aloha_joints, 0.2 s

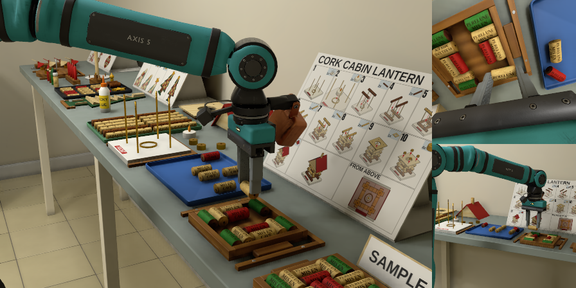R joints 32 0 104 0 77 -21, 560 -311 67, 0 0 -100, 19 98 0, 43. Camera 49 -1037 431, 49 81 -31, 86 -52 0
[0.559, -0.006, 1.808, 0.005, 1.336, -0.373, 0.39]

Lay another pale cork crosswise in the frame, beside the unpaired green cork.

[0.582, -0.003, 1.813, 0.006, 1.330, -0.524, 0.37]
